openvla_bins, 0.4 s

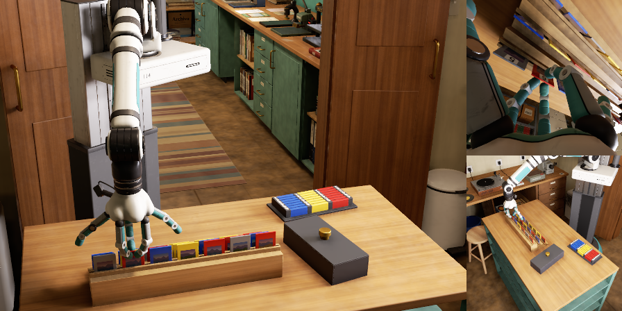R -227 211 1446, 0 92 38, 100 2 -3, 152, tips 0 -119 127, 14 -5 146, 69 95 129, -10 13 147, -15 -5 147. Base. Camera 858, 0 -93 -38

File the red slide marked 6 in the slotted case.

128 129 128 128 128 128 243 128 128 128 126 129 128 128 128 128 130 126 128 130 129 128 128 128 128
